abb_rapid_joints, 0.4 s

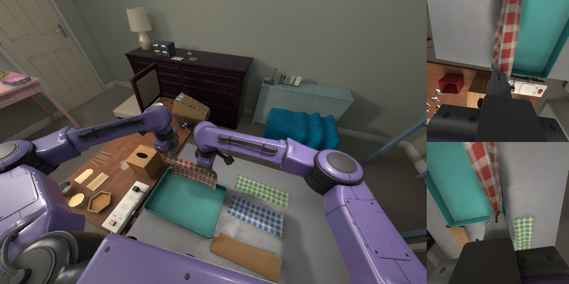R joints 89 0 88 83 -58 -106 34, 428 112 199, 0 0 -100, 99 -12 0, 2. L joints 97 70 82 116 -55 -105 -18, 451 285 219, 0 0 -100, -99 13 0, 1. Torso joints 776. Base. Camera 126 19 730, 64 15 -75, 23 -97 0
T_ROB_R: MoveAbsJ [88.5,-0.1,87.7,83.0,-57.5,-106.2,34.0], vmax, fine, tool0;
T_ROB_R: g_MoveTo 2.4;
T_ROB_L: MoveAbsJ [97.0,69.5,81.5,116.2,-55.3,-105.3,-17.6], vmax, fine, tool0;
T_ROB_L: g_MoveTo 1.4;
Set_torso [776.4];
Set_base [0.0,0.0,0.0];

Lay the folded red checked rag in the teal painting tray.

T_ROB_R: MoveAbsJ [87.1,-0.3,86.7,82.1,-59.4,-104.7,32.7], vmax, fine, tool0;
T_ROB_R: g_MoveTo 0.0;
T_ROB_L: MoveAbsJ [95.5,68.8,80.6,115.6,-57.9,-103.1,-18.4], vmax, fine, tool0;
T_ROB_L: g_MoveTo 0.0;
Set_base [0.1,0.0,0.0];
